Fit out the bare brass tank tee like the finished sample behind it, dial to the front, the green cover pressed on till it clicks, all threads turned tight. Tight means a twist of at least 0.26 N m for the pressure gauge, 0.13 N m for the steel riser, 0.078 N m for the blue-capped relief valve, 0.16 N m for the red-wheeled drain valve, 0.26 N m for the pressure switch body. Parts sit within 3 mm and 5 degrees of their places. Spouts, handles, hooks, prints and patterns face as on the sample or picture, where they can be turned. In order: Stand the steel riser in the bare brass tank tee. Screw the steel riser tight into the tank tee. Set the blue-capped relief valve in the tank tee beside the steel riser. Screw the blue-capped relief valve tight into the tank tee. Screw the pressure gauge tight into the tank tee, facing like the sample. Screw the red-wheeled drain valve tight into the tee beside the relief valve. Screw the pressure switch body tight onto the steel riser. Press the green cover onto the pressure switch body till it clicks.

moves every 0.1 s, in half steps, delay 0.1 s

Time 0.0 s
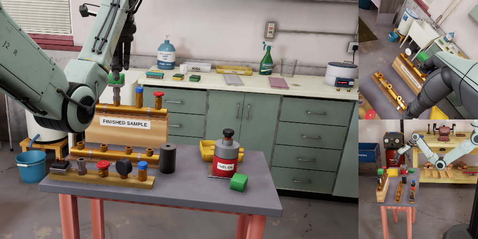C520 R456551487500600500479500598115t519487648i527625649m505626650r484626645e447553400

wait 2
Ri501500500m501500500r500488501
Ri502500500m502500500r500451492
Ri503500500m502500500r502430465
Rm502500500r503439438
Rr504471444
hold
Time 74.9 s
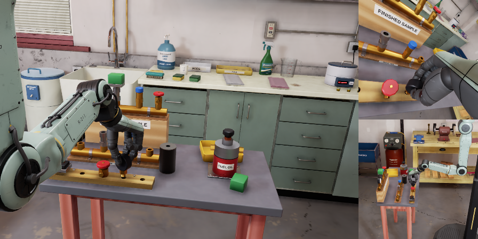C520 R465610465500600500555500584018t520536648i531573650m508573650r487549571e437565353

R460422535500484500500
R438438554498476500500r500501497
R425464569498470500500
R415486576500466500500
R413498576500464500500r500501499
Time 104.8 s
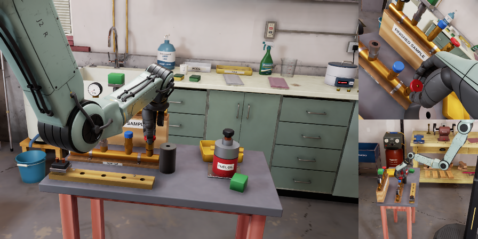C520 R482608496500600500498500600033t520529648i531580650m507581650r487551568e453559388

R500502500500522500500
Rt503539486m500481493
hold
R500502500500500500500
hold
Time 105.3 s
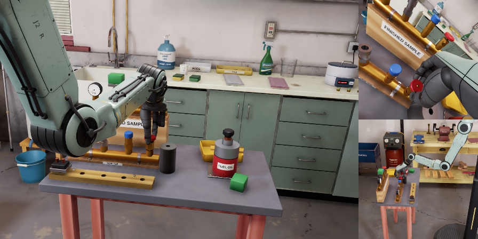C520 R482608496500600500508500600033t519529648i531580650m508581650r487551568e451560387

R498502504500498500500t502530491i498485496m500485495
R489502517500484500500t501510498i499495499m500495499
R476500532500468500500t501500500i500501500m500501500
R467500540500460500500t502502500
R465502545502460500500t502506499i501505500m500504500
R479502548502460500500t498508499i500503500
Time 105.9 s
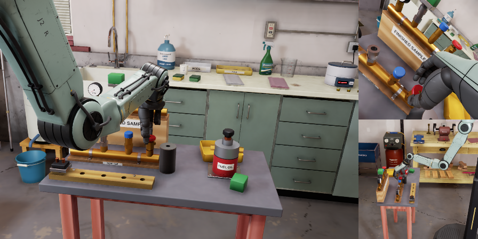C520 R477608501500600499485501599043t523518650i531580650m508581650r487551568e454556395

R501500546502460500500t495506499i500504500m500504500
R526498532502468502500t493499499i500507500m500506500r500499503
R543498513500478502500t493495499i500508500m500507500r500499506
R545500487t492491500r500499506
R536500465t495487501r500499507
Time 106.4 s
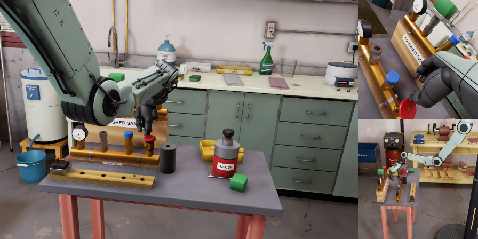C520 R480608510500600499459501591038t519532647i531588649m508589650r487550572e461549406

R513502453500498500500t499486502r500499506
R493502452t504487502r500499505
R471502464t508492502
R459502481t509498501
R456502505t508503501
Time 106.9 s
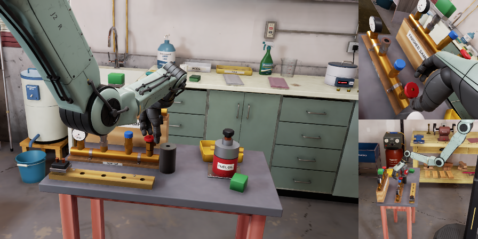C520 R481609499501600500458500591058t515513649i531590649m508590650r487549579e458554397

R462502525t506507500
R479500540t503511500
R497500548t499514500
R523498543t495513499
R542500529t492508499
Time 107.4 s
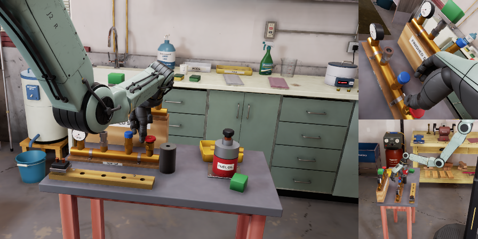C520 R474609507500600499459501591049t529522649i531590649m508590650r487549580e458551404

R548500505t490502499
R543500483t490496500
R528500472t493491501
R512500471t497487502
Rt501487502
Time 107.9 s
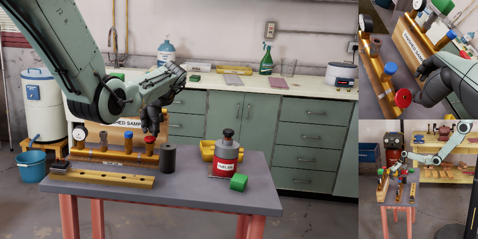C520 R484609506500600500458500591041t514531647i531590649m508590650r487549580e462550404

R497502492t505489502
Rt507493501
Rt509496501
Rt509499500
Rt509502500
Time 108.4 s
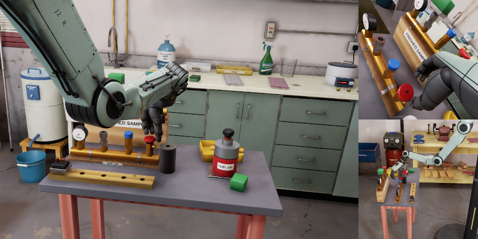C520 R484609505501600500458501591055t514516649i531590649m508590650r487549580e462551403

Rt509504500
Rt509506500
R502500502t510507500
R516500503t510508500
R517500491t509509500
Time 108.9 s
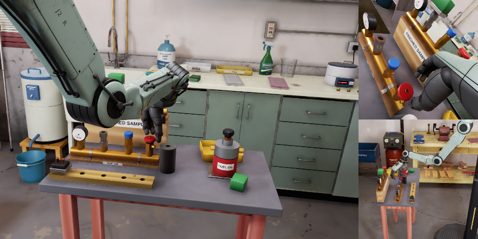C520 R486609505501600499458501591054t519517649i531590649m508590650r487549580e463550404

R506498470t505508500
R487498459t502505500
R469494462t501503500
R468494474t500502500
R481498491t499501500
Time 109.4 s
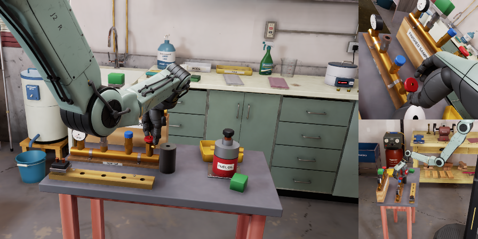C520 R483608497500600500458500591046t525525649i531590649m508590650r487549580e459555395

R496500500t497499500
Rt495497500
Rt495497500
hold
Rt499499500
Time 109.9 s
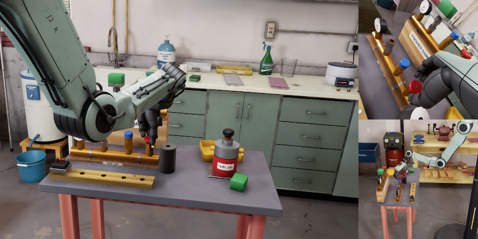C520 R482608496500600500458501591048t520523649i531590649m508590650r487549580e459555395

hold
hold
hold
R500502498t500504500i500498501m500497500
R500504498t500506500i500496501m500495500
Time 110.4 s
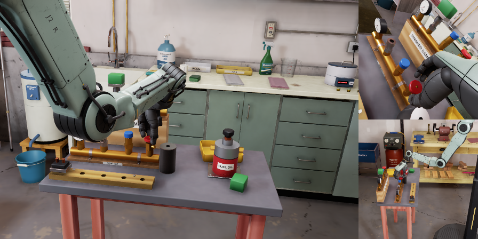C520 R482608496500600500458501591048t519523649i531590649m508590650r487549580e459555395

Ri500496500
Rt500501500i500494500m500495500
Rt500499500i500494500m500495500
R500500502500502500500i500495500m500495500
R500500500500510500500i500494500m501500500
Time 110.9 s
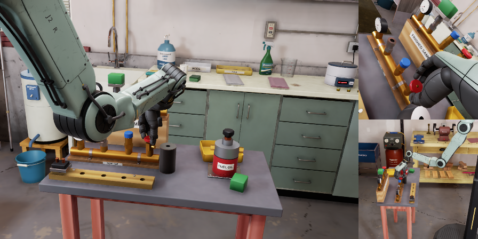C520 R482609496500600500459501591038t519525649i531582650m508583650r487549580e459555395

R500500500500518500500t501508499i499496499m500497499
R500500498502532500500t502524494i498490497m500490496r500500497
R500500498502546500500t503531491i498487496m499486495
R500498500500556500500t503531491i498485496m499486495r500500496
R500498502500560500500t503533490i498483495m499484494r500500497
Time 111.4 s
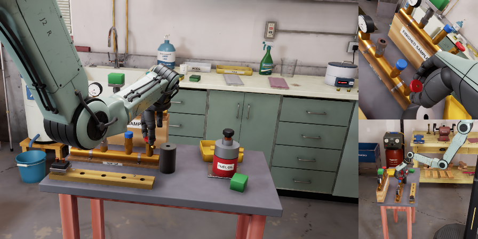C520 R482609496500600500487500599033t519529648i531580650m508582650r487549577e453559389

R500498502500560498500t504536488i497481494m500482493r500500497
R502498500500560498500t504539486i497481494m500482493r500500497
R502498500500558500500r500500497
R502498500500558500500r500501497
R502498500500558498500t504535488i497482494m499483493r500501497
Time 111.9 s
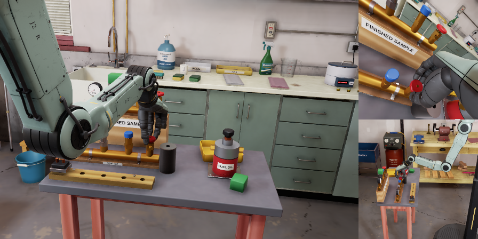C520 R482609496499600500542500591033t518529648i531580650m508581650r487549572e447560386

R502498498500560498500t504527492i498486496m499486495r500501497
R502498498500564500500t505529491r500501497
R502498498500566500500t506534488i497483494m499483493
R504498498498568498500t509538487i496481494m499480492r500502498
R504498496498562498500t514537487i496482494
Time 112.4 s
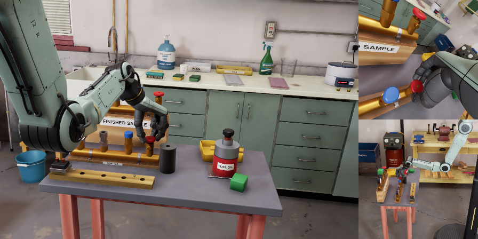C520 R482609497500600500588500547031t511530648i532579650m508582649r487551568e444558393

R502498498500536500500t516537487
R502498496498514500500t519537487
R498498500500494500500
Rt519538486i496480493m500484493
hold
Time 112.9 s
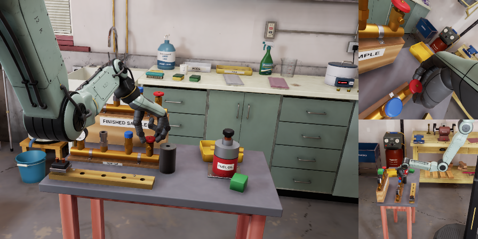C520 R483609496501600501593499537031t512530648i532580650m507579649r487552567e443557395

hold
hold
R500500502500500500500t519538486i496478492
hold
R498500502
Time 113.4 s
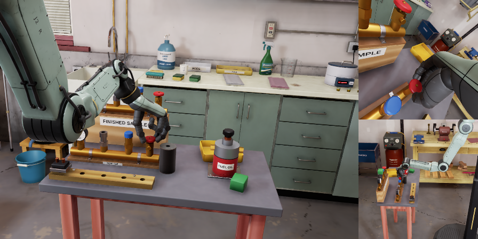C520 R483609496501600500593499537031t514530648i533580650m508579649r487552567e443557395

hold
Rt513526493i496485496m499490496
R496500506500500502500t503506499i499496499m500497499
R497498508500498502500t500499500i500501500m500501500
R496498506500494500500
R496496506502490500500t501500500i500501500m500501500
R496496504502490500500t502500500i500501500
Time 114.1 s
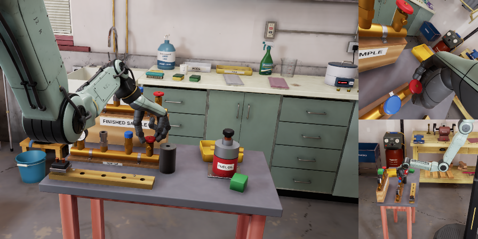C520 R483609496501600501591499542036t512527648i533582650m507582649r487552567e444558394

R498492502500490500500t502498500i500504500m500503500
R498490500t504494500i499507500m501507500r500498505
R498488500t505492500i499509500m501512500r500498506
R500486500t504495500i498506500m501508500r500499506
R500484500m500503500r500499507
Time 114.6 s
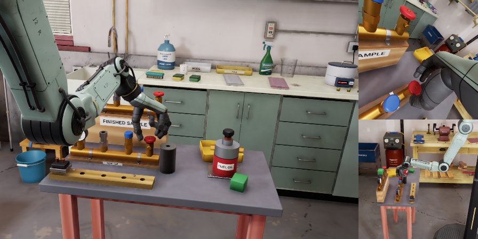C520 R482606497501600501589499546053t518520648i532591650m508593650r487550572e444558394

R502488500t501501500m500499500r500499506
R500492500r500498505
R500496500t501501501
R498498500
Rr500500501
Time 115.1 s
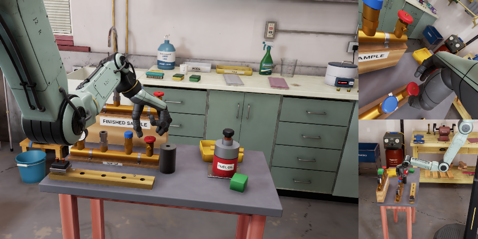C520 R482604497501600501589499545052t519521649i531592650m508592650r487548579e444558394

hold
R500500500500498500500t500498500i500502500m500502500
R502500500500490500500t500497500i500503500
R502500500500480500500m500502500
R500500498500468502500
